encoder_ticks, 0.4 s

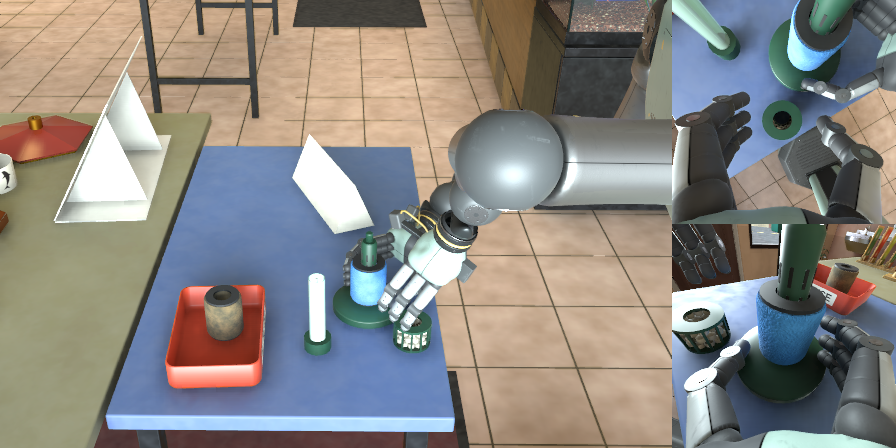R joints 3 21 -18 103 -43 -10 100, 540 0 38, 51 81 -30, 86 -47 19, 81, tips 0 -50 145, 23 49 147, 0 49 147, -23 49 147. L joints 104 32 -119 128 -55 -24 -118, 468 86 85, 35 -18 -92, -46 -89 0, 78, tips 0 48 145, 23 -46 147, 0 -47 147, -23 -47 147. Torso joints 698. Base. Camera 428 1065 822, 14 -84 -52, -99 -16 0
2082,2284,1840,3216,1561,1929,3189,81,0,-50,145,23,49,147,0,49,147,-23,49,147,3234,2416,690,3502,1424,1774,703,78,0,48,145,23,-46,147,0,-47,147,-23,-47,147,698,0,0,2048

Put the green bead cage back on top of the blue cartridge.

2081,2284,1836,3208,1561,1926,3183,84,0,-53,144,23,49,147,0,49,147,-23,46,147,3229,2422,684,3509,1424,1762,708,79,0,49,145,23,-47,147,0,-48,147,-23,-47,147,697,0,0,2048
